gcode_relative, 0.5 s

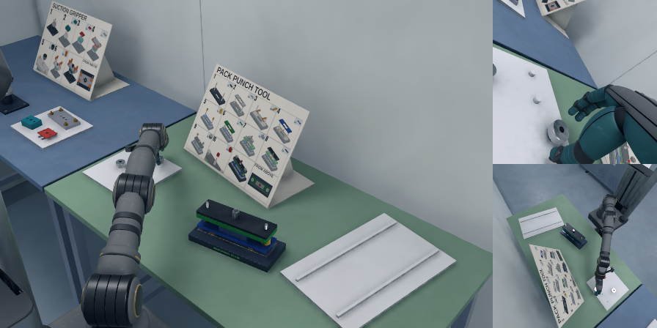R 566 492 42, 15 15 -98, 69 69 21, 47, tips 13 9 105, 20 69 106, 6 70 105. Base. Camera -319 -734 1013, 60 57 -56, 69 -73 -1

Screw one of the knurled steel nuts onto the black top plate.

G91 G1 X1.3 Y3.8 Z-10.6 A0.0 B0.0 C0.0 S41.3
M100 (thumb) -0.2 -1.1 -0.1
M100 (index) -0.2 -1.5 0.0
M100 (middle) -0.1 -2.0 -0.1
